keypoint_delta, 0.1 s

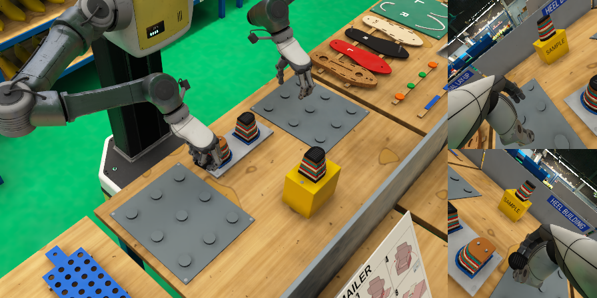R -52 944 823, 0 100 0, 83 0 -56, 32, tips 15 26 134, 26 74 135, 7 74 135, -11 46 60. L 204 927 1099, 0 100 0, -73 0 68, 69, tips 12 -9 134, 25 -93 135, 7 -94 136, -11 -43 71. Base. Camera 1837, 0 74 67, 100 0 0

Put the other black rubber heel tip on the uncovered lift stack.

R502488522514501496484501505t500519495i499490498m500492497r500499500 L540504531497499504504499498t500500500i500500500m500500500r500500499 B500500500
